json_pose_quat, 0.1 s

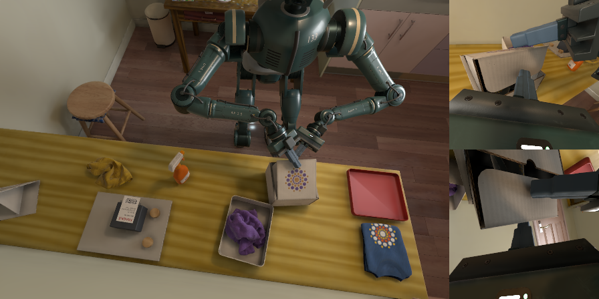R 511 12 202, 67 55 -50, -64 77 0, 0. L 465 21 153, 73 -63 -26, -65 -76 0, 0. Base. Camera 817 -256 979, -43 0 -90, 1 100 0
{"right": {"position": [0.511, 0.012, 0.202], "rotation": [0.472, -0.296, 0.813, 0.169], "gripper": 0.000}, "left": {"position": [0.465, 0.021, 0.153], "rotation": [0.211, 0.744, -0.274, 0.572], "gripper": 0.000}, "base": [0.000, 0.000, 0.000]}

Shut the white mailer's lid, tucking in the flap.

{"right": {"position": [0.502, 0.012, 0.190], "rotation": [0.471, -0.296, 0.814, 0.170], "gripper": 0.003}, "left": {"position": [0.460, 0.021, 0.142], "rotation": [0.211, 0.745, -0.274, 0.571], "gripper": 0.004}}
